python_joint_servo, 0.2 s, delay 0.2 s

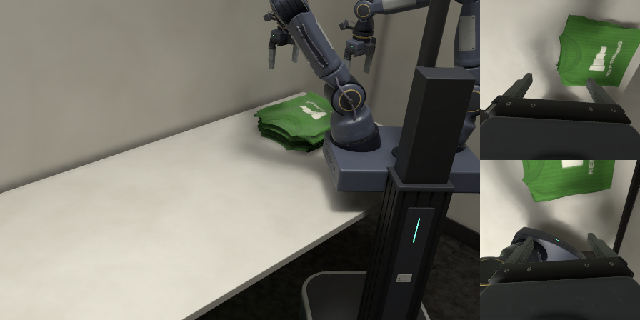R joints -73 33 -17 96 -2 69 19, 268 114 329, 1 0 -100, 64 -77 0, 110. L joints 94 16 95 104 -37 79 -132, 359 360 330, 1 0 -100, 64 -77 0, 110. Torso joints 585. Base. Camera -1467 619 961, 87 -6 -49, -4 -100 4
right.servo_j([-1.280, 0.568, -0.298, 1.684, -0.033, 1.202, 0.326])
right.gripper.move(0.110)
left.servo_j([1.648, 0.281, 1.650, 1.817, -0.647, 1.386, -2.307])
left.gripper.move(0.110)
torso.move(0.585)
base.move(0.000, 0.000, 0.000)

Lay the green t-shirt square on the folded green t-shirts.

right.servo_j([-1.288, 0.558, -0.297, 1.687, -0.033, 1.211, 0.333])
left.servo_j([1.729, 0.271, 1.719, 1.823, -0.633, 1.394, -2.325])
